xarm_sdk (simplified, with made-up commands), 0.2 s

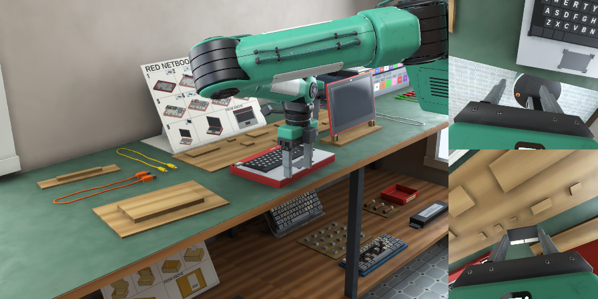R 635 -107 65, -6 3 -100, -31 -95 -1, 63. L 369 253 63, -1 0 -100, 6 -100 0, 74. Base. Camera -464 1255 582, 70 -63 -34, -68 -74 -3
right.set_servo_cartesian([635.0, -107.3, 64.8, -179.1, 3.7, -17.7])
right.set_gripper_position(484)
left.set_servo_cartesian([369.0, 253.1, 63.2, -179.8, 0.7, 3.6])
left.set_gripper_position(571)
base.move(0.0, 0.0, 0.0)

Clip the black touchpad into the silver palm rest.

right.set_servo_cartesian([608.5, -60.2, 64.2, -179.2, 4.5, -9.3])
right.set_gripper_position(417)
left.set_servo_cartesian([369.1, 253.0, 63.3, -179.8, 0.7, 3.6])
base.move(0.1, 0.1, 0.0)
